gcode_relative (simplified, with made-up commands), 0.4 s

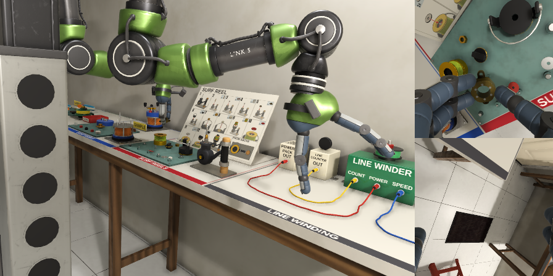R 235 -555 185, 19 -55 -82, 46 -68 56, 126, tips 0 -75 146, 12 74 147, -12 74 147. L 464 226 140, 31 27 -91, -69 -60 -41, 20, tips 0 20 145, 12 -17 147, -12 -17 147. Base. Camera -327 -747 338, 72 67 -21, 69 -72 7

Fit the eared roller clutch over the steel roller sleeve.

T1 G91 G1 X-0.1 Y-0.3 Z-0.2
T2 G91 G1 X1.5 Y-25.6 Z6.1 A1.9 B-2.6 C-27.7 S5.5
